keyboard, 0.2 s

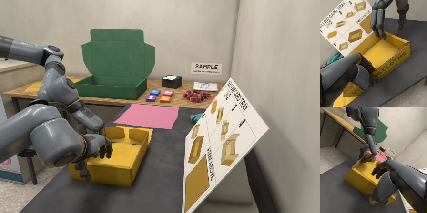R -187 371 514, 3 96 28, 16 -28 95, 58, tips 17 10 123, 27 84 125, 6 84 125, -16 84 121. L -241 407 669, -5 100 0, -98 -5 21, 0, tips 17 -38 123, 24 -53 124, 6 -52 123, -13 -51 120. Base. Camera 444, 0 35 93, 100 -1 0

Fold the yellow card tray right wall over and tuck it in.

R> a1 r6 s6 i4 l1 x1
